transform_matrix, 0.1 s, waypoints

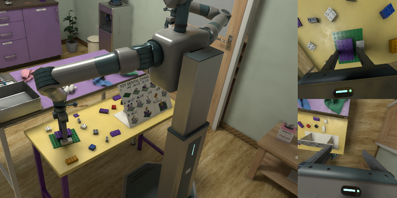R 444 -420 466, 0 0 -100, 0 -100 0, 128. L 433 491 44, 0 -1 -100, -97 22 0, 71. Base. Camera -763 1055 1134, 57 -62 -54, -69 -72 9
right matrix: 1.000 0.000 -0.002 0.444 0.000 -1.000 -0.001 -0.420 -0.002 0.001 -1.000 0.466; gripper: 0.128
left matrix: -0.223 -0.975 -0.001 0.433 -0.975 0.223 -0.005 0.491 0.005 0.000 -1.000 0.044; gripper: 0.071
base: 0.000 0.000 0.000

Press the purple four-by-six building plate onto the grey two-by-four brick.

right matrix: 1.000 0.000 -0.001 0.444 0.000 -1.000 -0.001 -0.420 -0.001 0.001 -1.000 0.466
left matrix: -0.222 -0.975 -0.004 0.434 -0.975 0.222 0.001 0.483 0.000 0.004 -1.000 0.060
